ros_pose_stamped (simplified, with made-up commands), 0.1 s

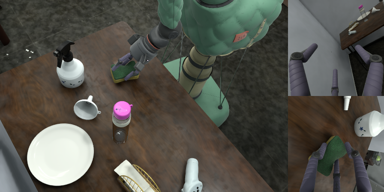R 127 -537 33, -9 -63 -77, -10 -76 64, 55. L 559 106 259, 25 -97 -7, -95 -23 -21, 102. Camera 672 -802 890, -42 30 -86, 43 90 10
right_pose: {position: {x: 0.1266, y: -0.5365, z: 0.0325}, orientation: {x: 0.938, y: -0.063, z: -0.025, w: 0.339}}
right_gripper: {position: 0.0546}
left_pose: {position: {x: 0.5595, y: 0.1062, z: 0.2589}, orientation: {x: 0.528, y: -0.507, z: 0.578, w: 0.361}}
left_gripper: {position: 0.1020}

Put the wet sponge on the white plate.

right_pose: {position: {x: 0.1612, y: -0.5407, z: 0.0550}, orientation: {x: 0.939, y: -0.063, z: -0.022, w: 0.339}}
right_gripper: {position: 0.0538}
left_pose: {position: {x: 0.5598, y: 0.1060, z: 0.2589}, orientation: {x: 0.528, y: -0.507, z: 0.579, w: 0.360}}
